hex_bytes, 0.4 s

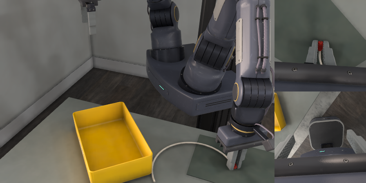R -156 314 904, 0 100 0, -34 0 94, 110. L 259 566 542, 0 100 0, -96 0 -27, 10. Camera 581, 0 53 85, 100 0 0

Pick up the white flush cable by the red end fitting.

8008018008008008000007F88026CB800800800FFF
